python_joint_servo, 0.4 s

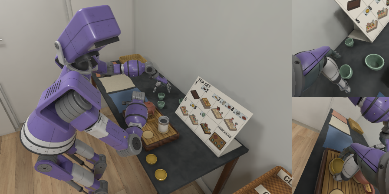R joints 60 6 -67 101 42 -71 -9, 340 173 824, 0 -1 -100, 11 99 -1, 54, tips 15 12 124, 24 81 125, 6 81 125, -10 42 56. L joints 54 47 -24 79 51 -57 2, 584 375 832, 0 0 -100, -99 10 0, 96, tips 15 12 123, 24 -105 125, 6 -106 125, -10 -40 66. Torso joints 441. Base. Camera 185 -762 1636, 19 79 -59, 98 -21 3
right.servo_j([1.053, 0.104, -1.172, 1.761, 0.741, -1.244, -0.166])
right.gripper.move(0.054)
right.move_thumb(0.015, 0.012, 0.124)
right.move_index(0.024, 0.081, 0.125)
right.move_middle(0.006, 0.081, 0.125)
right.move_ring(-0.010, 0.042, 0.056)
left.servo_j([0.947, 0.827, -0.420, 1.372, 0.892, -0.994, 0.031])
left.gripper.move(0.096)
left.move_thumb(0.015, 0.012, 0.123)
left.move_index(0.024, -0.105, 0.125)
left.move_middle(0.006, -0.106, 0.125)
left.move_ring(-0.010, -0.040, 0.066)
torso.move(0.441)
base.move(0.000, 0.000, 0.000)

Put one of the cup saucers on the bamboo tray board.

right.servo_j([1.048, 0.105, -1.176, 1.752, 0.738, -1.234, -0.172])
right.gripper.move(0.039)
right.move_thumb(0.015, 0.024, 0.123)
right.move_index(0.024, 0.076, 0.125)
right.move_middle(0.006, 0.073, 0.124)
right.move_ring(-0.010, 0.041, 0.057)
left.move_thumb(0.015, 0.012, 0.124)
left.move_index(0.024, -0.106, 0.125)
